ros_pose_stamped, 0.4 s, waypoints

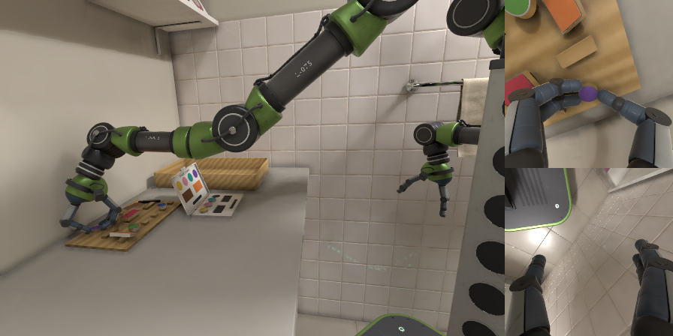R 175 -226 738, 31 0 -95, 95 0 31, 126, tips 0 -75 146, 12 74 147, -12 74 147. L 517 734 808, 0 0 -100, -17 98 0, 20, tips 0 20 129, 12 -17 131, -12 -17 131. Base. Camera -248 741 1130, 81 -52 -26, -56 -83 -5
right_pose: {position: {x: 0.1748, y: -0.2260, z: 0.7382}, orientation: {x: 0.700, y: 0.697, z: 0.112, w: 0.112}}
right_gripper: {position: 0.1261}
right_thumb: {thumb_x: 0.0000, thumb_y: -0.0749, thumb_z: 0.1456}
right_index: {index_x: 0.0115, index_y: 0.0737, index_z: 0.1467}
right_middle: {middle_x: -0.0115, middle_y: 0.0737, middle_z: 0.1467}
left_pose: {position: {x: 0.5169, y: 0.7340, z: 0.8085}, orientation: {x: 0.088, y: -0.996, z: 0.000, w: 0.001}}
left_gripper: {position: 0.0195}
left_thumb: {thumb_x: 0.0000, thumb_y: 0.0196, thumb_z: 0.1291}
left_index: {index_x: 0.0115, index_y: -0.0172, index_z: 0.1308}
left_middle: {middle_x: -0.0115, middle_y: -0.0169, middle_z: 0.1309}
base: {forward: 0.0000, left: 0.0000, turn_left: 0.000}

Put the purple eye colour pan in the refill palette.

right_pose: {position: {x: 0.1749, y: -0.2257, z: 0.7385}, orientation: {x: 0.700, y: 0.697, z: 0.112, w: 0.111}}
right_index: {index_x: 0.0115, index_y: 0.0736, index_z: 0.1468}
right_middle: {middle_x: -0.0115, middle_y: 0.0736, middle_z: 0.1467}
left_pose: {position: {x: 0.5171, y: 0.7333, z: 0.8165}, orientation: {x: 0.090, y: -0.996, z: 0.001, w: 0.001}}
left_gripper: {position: 0.0172}
left_thumb: {thumb_x: 0.0000, thumb_y: 0.0184, thumb_z: 0.1292}
left_index: {index_x: 0.0115, index_y: -0.0176, index_z: 0.1307}
left_middle: {middle_x: -0.0115, middle_y: -0.0174, middle_z: 0.1308}
base: {forward: -0.0002, left: 0.0003, turn_left: -0.001}
